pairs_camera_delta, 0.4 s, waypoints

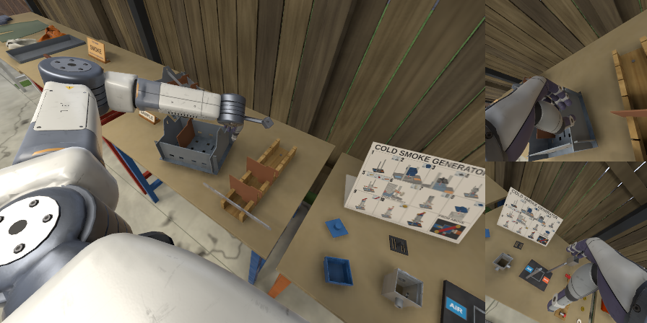R 563 187 116, 0 64 77, 54 -64 54, 96, tips 15 -12 123, 21 106 124, 4 106 125, -13 107 122, -28 104 102. L -27 -98 726, -16 57 81, -18 79 -59, 18, tips 15 -31 124, 21 -63 125, 4 -63 126, -13 -64 122, -28 -66 109. Head 33 50. Camera 717, 0 -64 -77

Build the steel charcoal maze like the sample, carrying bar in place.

R: position x=+0 y=+0 z=+0 | L: position x=+89 y=+73 z=-3 rotation rx=+0.8 ry=+14.0 rz=+23.2 grip=-1 thumb thumb_x=+0 thumb_y=+0 thumb_z=+0 index index_x=+0 index_y=-1 index_z=+0 middle middle_x=+0 middle_y=+0 middle_z=+0 ring ring_x=+0 ring_y=+0 ring_z=+0 little little_x=+0 little_y=+0 little_z=+1
